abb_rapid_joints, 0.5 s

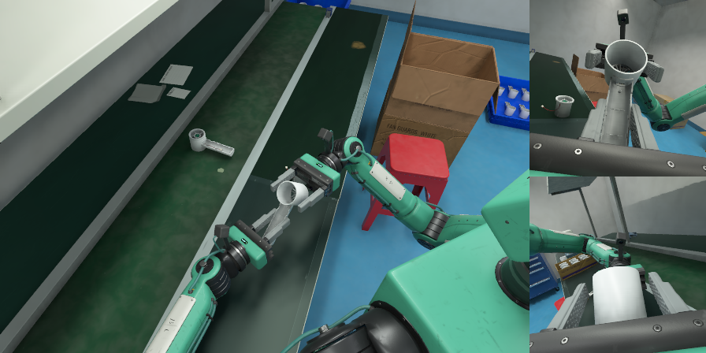R joints 35 7 -35 107 -81 69 -41, 461 125 224, -29 96 -6, 95 28 -9, 80. L joints 12 67 -35 128 -13 25 -102, 445 156 171, 31 -95 9, -95 -30 11, 30. Torso joints 529. Camera 18 416 878, 59 -30 -75, -43 -90 2
T_ROB_R: MoveAbsJ [34.6,7.4,-34.9,106.7,-81.3,68.6,-40.9], vmax, fine, tool0;
T_ROB_R: g_MoveTo 80.0;
T_ROB_L: MoveAbsJ [12.0,67.4,-35.4,128.1,-12.5,25.1,-101.5], vmax, fine, tool0;
T_ROB_L: g_MoveTo 30.4;
Set_torso [528.9];

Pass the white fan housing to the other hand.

T_ROB_R: MoveAbsJ [34.6,5.8,-36.5,106.3,-83.2,67.3,-40.5], vmax, fine, tool0;
T_ROB_L: MoveAbsJ [11.9,67.4,-35.5,128.0,-12.6,25.1,-101.6], vmax, fine, tool0;
T_ROB_L: g_MoveTo 0.0;
Set_torso [529.9];
